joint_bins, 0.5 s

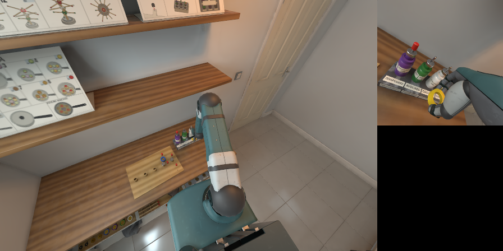R joints 12 63 106 -26 0, 586 -99 167, 0 0 -100, 98 -22 0, 38, tips 15 21 124, 21 73 125, 4 74 125. Torso joints 931. Base. Camera 13 147 1059, 61 -21 -76, -33 -94 0

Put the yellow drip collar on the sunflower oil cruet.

141 148 47 188 128 61 128 128 128 128 128 128 128 128 128 128 128 128 128
